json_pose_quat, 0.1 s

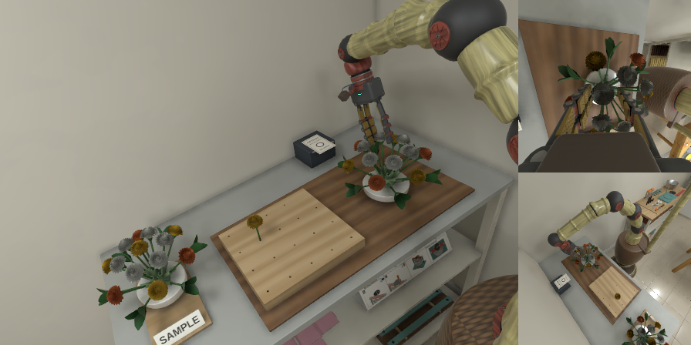R 638 9 176, -37 -11 -92, -86 -32 39, 56. Base. Camera -161 455 761, 81 -5 -59, -21 -96 -20
{"arm": {"position": [0.638, 0.009, 0.176], "rotation": [0.157, 0.802, -0.563, -0.123], "gripper": 0.056}, "base": [0.000, 0.000, 0.000]}

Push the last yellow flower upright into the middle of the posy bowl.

{"arm": {"position": [0.641, 0.009, 0.182]}}
